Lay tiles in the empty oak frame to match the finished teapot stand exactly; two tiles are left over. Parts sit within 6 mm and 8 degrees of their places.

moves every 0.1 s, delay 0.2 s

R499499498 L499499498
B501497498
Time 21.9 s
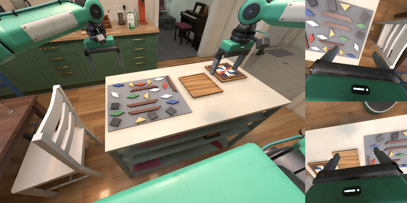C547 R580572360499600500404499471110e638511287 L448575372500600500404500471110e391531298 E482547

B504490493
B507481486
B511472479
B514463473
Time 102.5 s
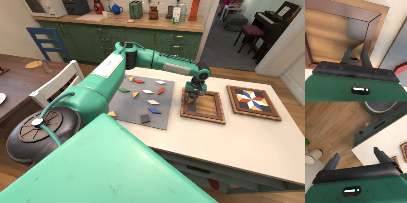C549 R653570239499600501421499562110e626510149 L562639368500600499403500522032e470564370 E538549

L498499500500500500500
hold
hold
hold
L499493500
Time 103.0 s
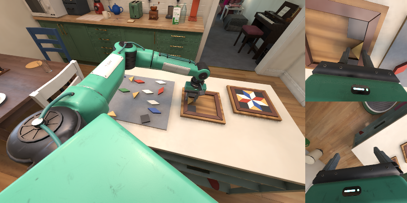C549 R653570239499600501421499562110e626510149 L562639368501600499403501522039e470564370 E538549

L498487499500501500519e501493500
L490482495500506500500e492489502
Re501500503 L480481491500512500500e482488503
L468485487500515500500e472491504
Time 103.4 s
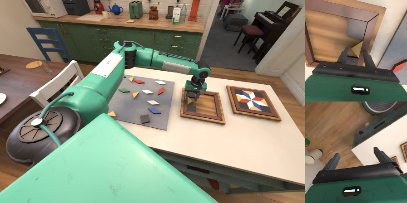C549 R653571239499600501421499562110e626510149 L561636368500600499403501524057e469564370 E538549

L461488483500517500500
L455496480500518500500
L453497479500518500500
L451499478500518500500
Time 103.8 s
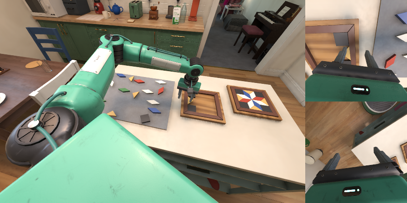C549 R653570239499600501421499562110e626510149 L547630361501600500411501546058e457558371 E538549

L451500478500518500500e459497495
L450500478500518501500
L451499478500518501500
L451501478499517501500
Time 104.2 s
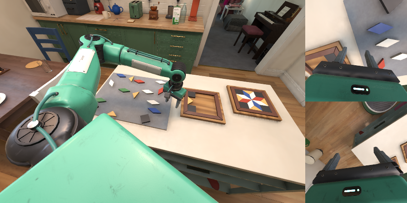C549 R653571239499600501421499562110e627510149 L526630352501600500428501569058e438558370 E538549

L452501478499517501500
L455502479500518500500
L459504481500518500500e463500484
L465507484500518501500
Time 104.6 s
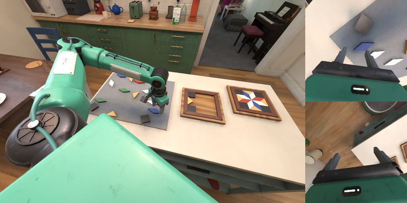C549 R653571239499600501421499562110e627510149 L505630343500600500448500586058e418558365 E538549

L474509488500516501500
L483510492500512501500
L490508495500508500500
L495504498500504500500
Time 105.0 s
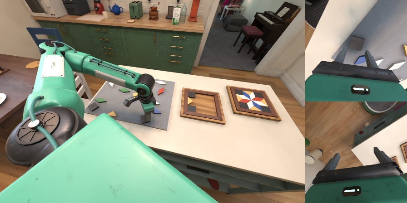C549 R653571239499600501421499562110e627510150 L492634337500600500472500596058e404559359 E538549

hold
hold
hold
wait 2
L500500499
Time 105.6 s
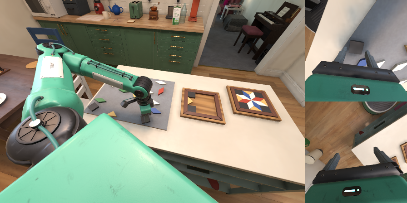C549 R653571239499600501421499562110e627510150 L490636337500600500477500597058e402560357 E538549

hold
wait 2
L499506499
L499512499500499500500
L499513499
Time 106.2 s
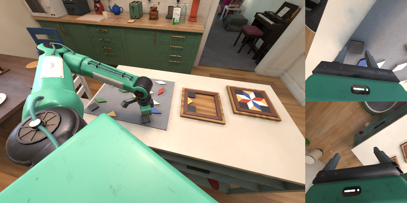C549 R653571239499600501421499562110e627510150 L490636336500600500477500597058e402560357 E538549

L499510499
L500506500
L500503499
hold
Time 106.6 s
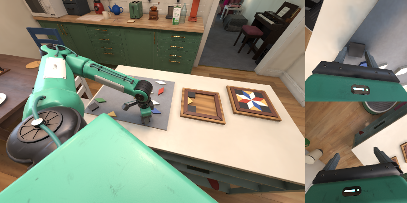C549 R653571239499600501421499562110e627510149 L490641336500600500476500597058e403562358 E538549

hold
L499499500500500500460
L499499500500500500460
L499499500500500500460
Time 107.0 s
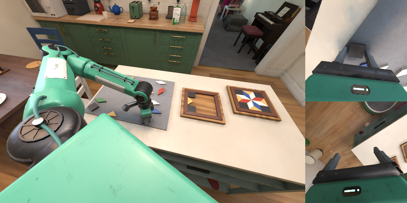C549 R653571239499600501421499562110e627510150 L491642336500600500476500597058e403562358 E538549

L499499499500500500490
L499499499500500500490
L500499499500500500490
hold
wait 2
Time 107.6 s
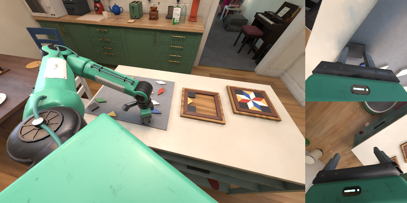C549 R653571239499600501421499562110e627510150 L490642336500600500476500597048e403562358 E538549

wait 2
L499491499
L501482500
L509475501500502500500
Re501500502 L519474501500504500500e519488511
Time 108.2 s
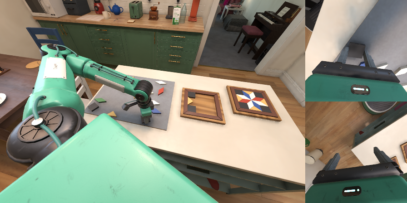C549 R653571239499600500421499562110e627510149 L491640336500600500476500597048e403562358 E538549

L531479503500506500500
L541487504500506500500
L547493504500506500500
L550496505500506499500
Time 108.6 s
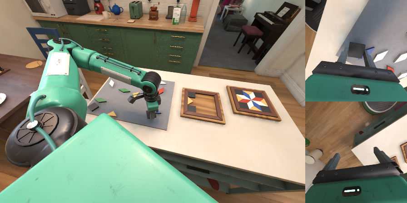C549 R653571239499600500421499562110e627510150 L501630338500600500483500598048e411558362 E538549

L551498505500506499500
L550499505501506499500e554496510
L550499504501506500500
L550498505500506500500
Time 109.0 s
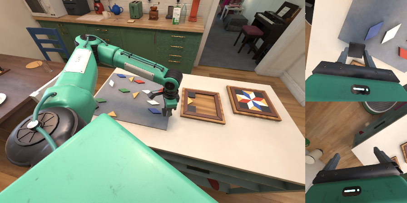C549 R653571239499600500421499562110e627510149 L523629339499600500492500600048e434557369 E538549

L551499505500506499500
L550499505500506499500
L550499505501506499500
L551499506501506499500e548502493
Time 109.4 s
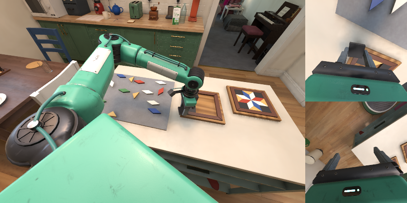C549 R653571239499600501421499562110e627510149 L543629341499600500500500600048e456557371 E538549

L550500506500506499500e546502491
L549500506500506499500e546503488
L547503505501506499500e544504487
L542505505501506499500
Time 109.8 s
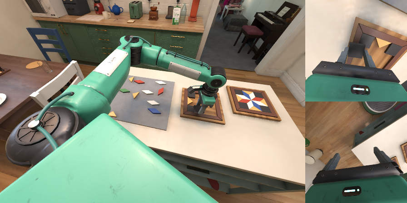C549 R653571239499600501421499562110e627510149 L568629344499600499510501599048e477558368 E538549

L534509505500506499500
L526512504500506500500
L516512503501505500500
L508511502
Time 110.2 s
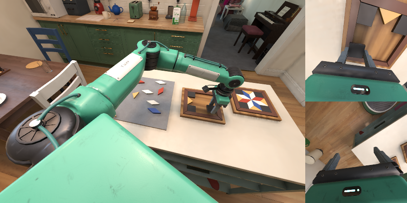C549 R653571239499600501421499562110e626510149 L586632345499600499519501598048e494560362 E538549

L502506501
L500501500500500499500
L499499500
hold
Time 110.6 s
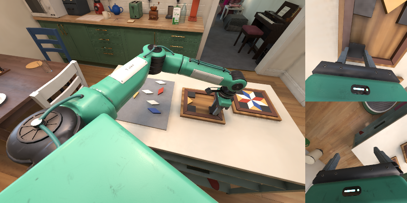C549 R653571239499600501421499562110e626510149 L590636346499600500523500597048e499563359 E538549

hold
hold
L498498500
hold
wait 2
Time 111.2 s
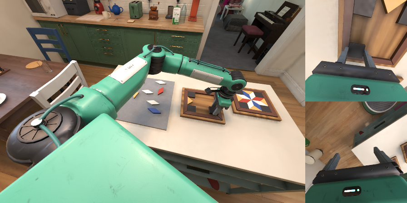C549 R653571239499600501421499562110e626510149 L590636346499600500523500597048e499563360 E538549

L498500499
L498501499
L499502500
L499503500
L498505500
L498505500
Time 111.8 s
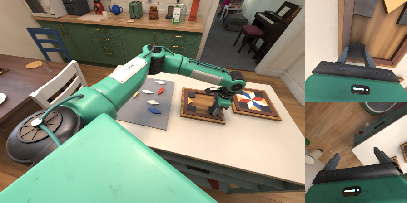C549 R653571239499600501421499562110e626510149 L590637346499600500523500597048e499564360 E538549

L499504500
hold
hold
hold
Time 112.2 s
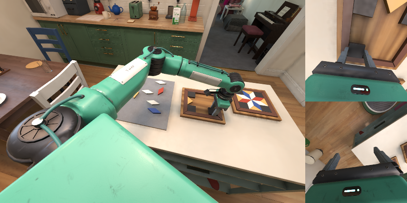C549 R653571239499600501421499562110e626510149 L590639346500600500523500597048e499565359 E538549

L499498498
L499499497
hold
L499499499500500500510
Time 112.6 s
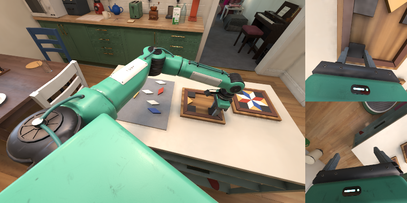C549 R653571239499600501421499562110e626510149 L590639345500600500523500597048e499565359 E538549

L499499499500500500507
hold
hold
hold
